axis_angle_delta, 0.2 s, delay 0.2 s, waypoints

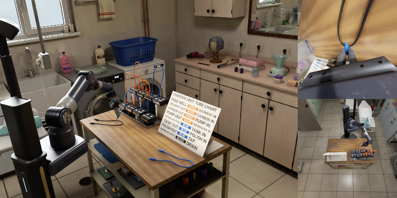R 616 25 53, -29 -52 -81, 43 68 -59, 12. Base. Camera -859 -1200 935, 78 50 -37, 51 -86 -6

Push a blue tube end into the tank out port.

position: -2.2 0.3 4.7; rotation: 0.27 -0.83 0.49 5.6; gripper: 0.0
base: 0.0 0.0 0.0
